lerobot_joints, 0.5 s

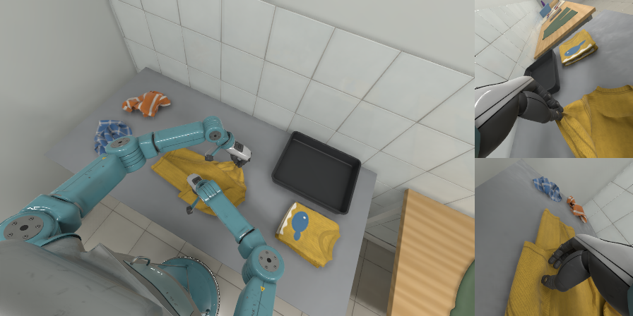R joints 69 -6 -93 68 58 -43 9, 438 181 802, 0 1 -100, 34 94 1, 26, tips 15 26 124, 21 68 125, 4 68 125. L joints 71 23 -61 69 76 -62 -25, 605 87 908, 0 0 -100, -50 87 0, 0, tips 12 -41 125, 22 -48 125, 4 -49 125. Torso joints 301. Base. Camera 249 -99 1692, 42 23 -88, 60 -80 7
{"right_j1.pos": 69.2, "right_j2.pos": -5.7, "right_j3.pos": -92.8, "right_j4.pos": 67.6, "right_j5.pos": 58.1, "right_j6.pos": -42.6, "right_j7.pos": 9.0, "right_grip.pos": 27, "right_thumb_x.pos": 15.2, "right_thumb_y.pos": 26.3, "right_thumb_z.pos": 124.3, "right_index_x.pos": 20.8, "right_index_y.pos": 67.7, "right_index_z.pos": 125.0, "right_middle_x.pos": 4.3, "right_middle_y.pos": 67.5, "right_middle_z.pos": 125.1, "left_j1.pos": 71.4, "left_j2.pos": 23.1, "left_j3.pos": -61.4, "left_j4.pos": 68.6, "left_j5.pos": 75.9, "left_j6.pos": -62.3, "left_j7.pos": -25.2, "left_grip.pos": 0, "left_thumb_x.pos": 12.4, "left_thumb_y.pos": -41.1, "left_thumb_z.pos": 125.1, "left_index_x.pos": 21.8, "left_index_y.pos": -48.2, "left_index_z.pos": 125.0, "left_middle_x.pos": 3.7, "left_middle_y.pos": -49.3, "left_middle_z.pos": 124.8, "t1.pos": 301.1, "forward.pos": 0.0, "left.pos": 0.0, "turn_left.pos": 0.0}

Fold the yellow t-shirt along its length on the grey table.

{"right_j1.pos": 69.1, "right_j2.pos": -4.4, "right_j3.pos": -92.9, "right_j4.pos": 69.5, "right_j5.pos": 57.3, "right_j6.pos": -42.9, "right_j7.pos": 9.9, "right_grip.pos": 10, "right_thumb_x.pos": 15.3, "right_thumb_y.pos": 34.8, "right_thumb_z.pos": 124.4, "right_index_x.pos": 20.8, "right_index_y.pos": 60.8, "right_index_z.pos": 125.1, "right_middle_x.pos": 4.3, "right_middle_y.pos": 57.6, "right_middle_z.pos": 125.2, "left_j1.pos": 71.4, "left_j2.pos": 23.1, "left_j3.pos": -61.4, "left_j4.pos": 68.7, "left_j5.pos": 75.9, "left_j6.pos": -62.3, "left_j7.pos": -25.2, "left_grip.pos": 0, "left_thumb_x.pos": 20.4, "left_thumb_y.pos": -81.5, "left_thumb_z.pos": 102.8, "left_index_x.pos": 17.5, "left_index_y.pos": -23.0, "left_index_z.pos": 111.2, "left_middle_x.pos": 5.2, "left_middle_y.pos": -37.3, "left_middle_z.pos": 118.0, "t1.pos": 301.0, "forward.pos": 0.1, "left.pos": 0.0, "turn_left.pos": 0.0}
